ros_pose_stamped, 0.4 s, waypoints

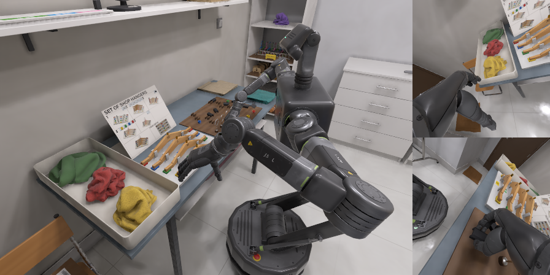R 287 -322 25, 0 0 -100, 42 91 0, 22, tips 15 27 124, 24 64 125, 6 65 125, -10 41 64, -21 39 58. L 354 381 295, 0 0 -100, -100 0 0, 96, tips 15 12 123, 21 -106 124, 4 -106 125, -13 -107 122, -28 -104 102. Base. Camera 250 896 806, 14 -81 -57, -99 -17 0
right_pose: {position: {x: 0.2868, y: -0.3224, z: 0.0246}, orientation: {x: 0.216, y: 0.976, z: -0.001, w: 0.002}}
right_gripper: {position: 0.0219}
right_thumb: {thumb_x: 0.0149, thumb_y: 0.0273, thumb_z: 0.1241}
right_index: {index_x: 0.0239, index_y: 0.0637, index_z: 0.1252}
right_middle: {middle_x: 0.0065, middle_y: 0.0646, middle_z: 0.1251}
right_ring: {ring_x: -0.0103, ring_y: 0.0407, ring_z: 0.0643}
right_little: {little_x: -0.0214, little_y: 0.0392, little_z: 0.0581}
left_pose: {position: {x: 0.3543, y: 0.3811, z: 0.2951}, orientation: {x: 0.707, y: -0.707, z: 0.000, w: 0.001}}
left_gripper: {position: 0.0960}
left_thumb: {thumb_x: 0.0151, thumb_y: 0.0120, thumb_z: 0.1231}
left_index: {index_x: 0.0211, index_y: -0.1057, index_z: 0.1242}
left_middle: {middle_x: 0.0040, middle_y: -0.1062, middle_z: 0.1253}
left_ring: {ring_x: -0.0125, ring_y: -0.1069, ring_z: 0.1215}
left_little: {little_x: -0.0281, little_y: -0.1044, little_z: 0.1022}
base: {forward: 0.0000, left: 0.0000, turn_left: 0.000}

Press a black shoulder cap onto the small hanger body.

right_pose: {position: {x: 0.2875, y: -0.3219, z: 0.0322}, orientation: {x: 0.220, y: 0.976, z: 0.000, w: 0.002}}
right_gripper: {position: 0.0062}
right_thumb: {thumb_x: 0.0171, thumb_y: 0.0453, thumb_z: 0.1194}
right_index: {index_x: 0.0219, index_y: 0.0537, index_z: 0.1226}
right_middle: {middle_x: 0.0064, middle_y: 0.0567, middle_z: 0.1221}
right_ring: {ring_x: -0.0103, ring_y: 0.0407, ring_z: 0.0600}
right_little: {little_x: -0.0204, little_y: 0.0402, little_z: 0.0551}
left_pose: {position: {x: 0.3542, y: 0.3812, z: 0.2951}, orientation: {x: 0.707, y: -0.707, z: 0.000, w: 0.002}}
base: {forward: 0.0000, left: -0.0002, turn_left: 0.000}
